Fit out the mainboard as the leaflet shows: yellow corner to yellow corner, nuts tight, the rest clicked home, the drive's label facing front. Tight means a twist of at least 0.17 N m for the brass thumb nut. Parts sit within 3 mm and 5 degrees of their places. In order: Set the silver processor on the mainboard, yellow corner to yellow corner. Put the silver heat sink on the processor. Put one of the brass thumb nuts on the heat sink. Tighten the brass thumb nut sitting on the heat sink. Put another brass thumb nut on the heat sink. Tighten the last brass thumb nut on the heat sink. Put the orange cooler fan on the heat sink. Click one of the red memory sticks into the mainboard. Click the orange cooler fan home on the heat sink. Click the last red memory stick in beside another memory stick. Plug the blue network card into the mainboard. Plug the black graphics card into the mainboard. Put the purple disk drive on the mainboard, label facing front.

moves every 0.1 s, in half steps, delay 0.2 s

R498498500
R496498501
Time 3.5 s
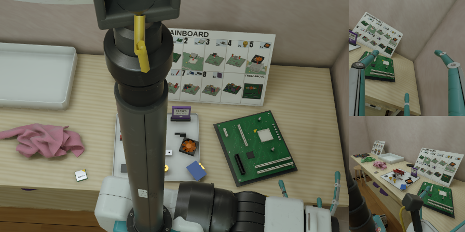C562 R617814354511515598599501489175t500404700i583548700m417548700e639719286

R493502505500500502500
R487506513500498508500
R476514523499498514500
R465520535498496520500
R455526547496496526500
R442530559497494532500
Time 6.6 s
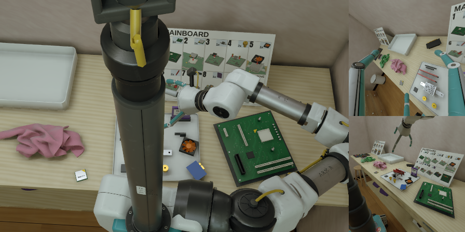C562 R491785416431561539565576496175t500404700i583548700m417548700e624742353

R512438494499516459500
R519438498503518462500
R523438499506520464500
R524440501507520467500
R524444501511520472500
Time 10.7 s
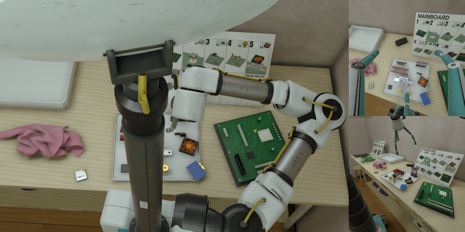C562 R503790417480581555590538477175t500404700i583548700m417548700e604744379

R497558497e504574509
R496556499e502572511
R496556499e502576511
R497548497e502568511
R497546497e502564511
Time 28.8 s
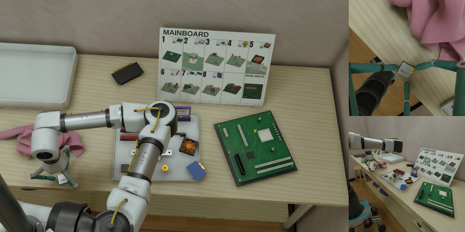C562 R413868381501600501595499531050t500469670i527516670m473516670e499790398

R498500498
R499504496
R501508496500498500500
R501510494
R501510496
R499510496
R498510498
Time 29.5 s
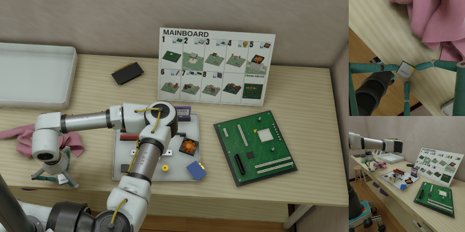C562 R413870380501600501595499531050t500469670i527516670m473516670e499791398

R498508500
R498506500
R498506500
R498506498
R498506498
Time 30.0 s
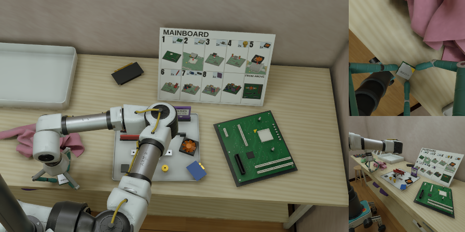C562 R413872380501600501595499532050t500469670i527516670m473516670e499792397

R498504498
R498504498
R498498500
hold
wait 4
Rt500502497i498499497m502499497
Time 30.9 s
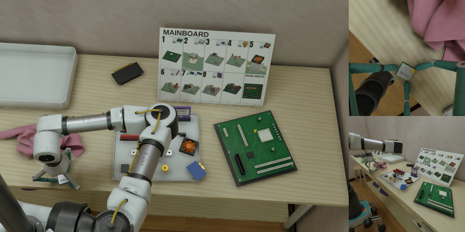C562 R413872380500600501595499532050t500469670i527516670m473516670e499792397

R497498497t500508497i494496497m506496497
Rt500501500i499499500m501499500
Rt500504498i495497498m505497498
Rt500504497i495497497m505497497
R498500500t500506497i494497497m506497497
Ri493497497m507497497
R498502500
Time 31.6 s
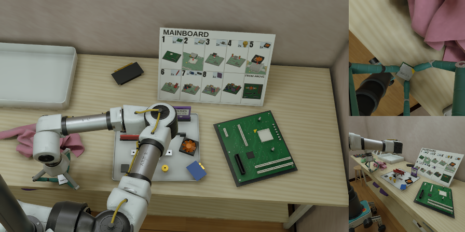C562 R413872380501600501595499532039t500475666i523513667m477512668e499792397

hold
R498500498
hold
hold
R498500500
hold
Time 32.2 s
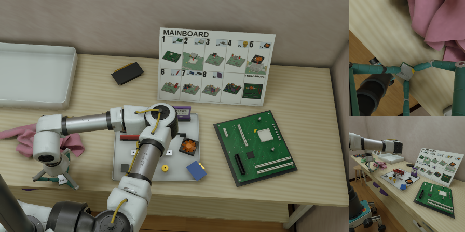C562 R413872380500600501595500532037t500477665i523512667m477512667e499792397

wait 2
R498498500
R498496498
R498490498
R498484498
R500474500500502500500t500502499
R506464501500506500500
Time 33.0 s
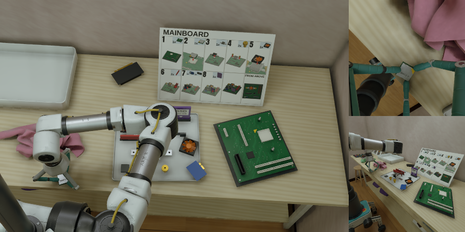C562 R413872380501600501595499532037t500477666i523512667m477512667e499792397

R521458505502518500500
R541454507502530500500
R567458513504550501500
R590466518504566501500m507499497
R610472522503582503500
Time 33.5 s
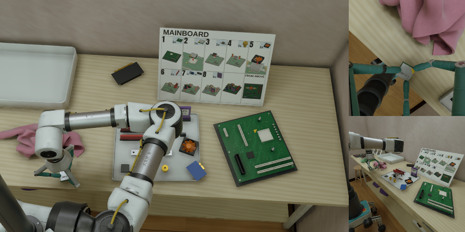C562 R417865381500600501598500521037t500477666i523512667m477512667e503789397

R621476527503590503500
R629478527505596503500
R631482527505598503500i492499497
R631484527508598502500
R629486527510598502500e612480384
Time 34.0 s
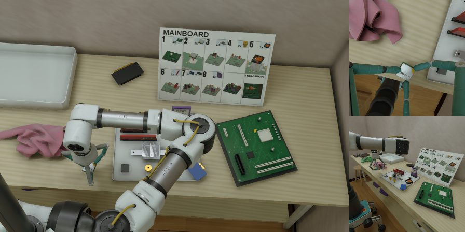C562 R440860387499600504593503464037t500477666i523512667m477512667e527786384

R629488527514598501500
R628490524518596502500
R628492524520596502500
R626494524522596503500
R626494524523596505500
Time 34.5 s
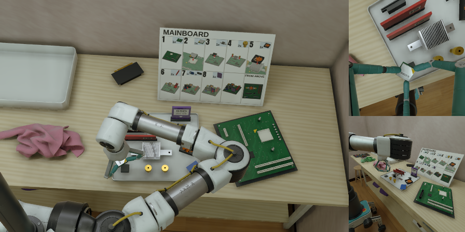C562 R467857393502599513550510414037t500478665i523512667m477512667e548783361

R626494524525594508500
R628494524526594510500
R628494524526594512500
R627494526523594515500
R629494529521594517500
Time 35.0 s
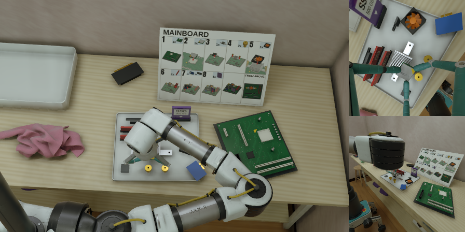C562 R490857398508597524493524403037t500478665i523512667m477512667e561782336

R631494529518594518500
R631494529516594520500
R633494530516594520500
R633494529514594521500i493498498m508499498
R632494531514594521500
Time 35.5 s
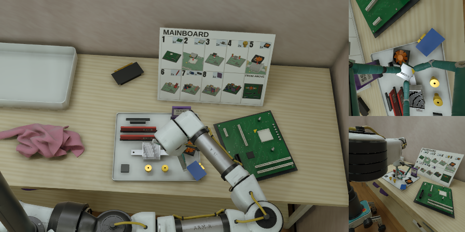C562 R520856405515594529429531437037t500478665i523512667m477512667e565780317

R630496531514594521500
R631496529514594521500i492498497
R632496531514594521500e501492494
R630498531511594525500
R630498531508594528500
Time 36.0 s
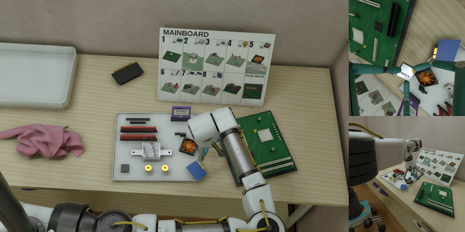C562 R547856411519595527402520497037t500478665i524512668m477513668e565779309

R630502531503592531500
R630504531499592533500
R628506533495590534500i492499497
R626506532493590531500
R621508529492586529500
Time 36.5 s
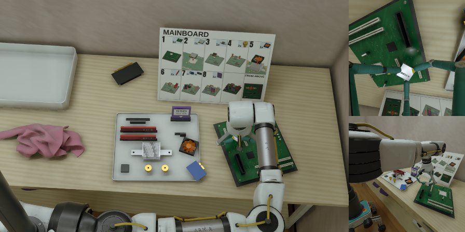C562 R573857417513598518419500558037t500478665i524512668m477513668e565779314

R611512527490580525500
R590518520490566518500
R566522515491550512500
R541522507494532507500
R522518503497520503500
